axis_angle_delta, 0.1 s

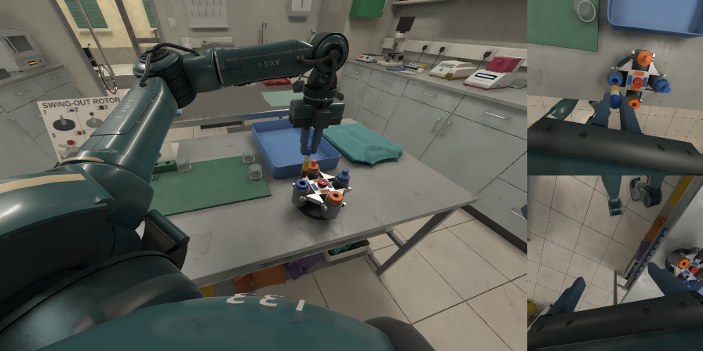R 370 -190 332, 0 0 -100, 0 100 0, 110. L 490 178 236, 0 -1 -100, 69 -73 1, 17. Base. Head 35 41. Camera 98 48 487, 62 43 -66, 57 -82 0

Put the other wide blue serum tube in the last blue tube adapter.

right position: 0.0 0.0 0.0
left position: -0.1 -0.1 -0.9; gripper: 0.0
base: 0.0 0.0 0.0
head: -0.1 0.0
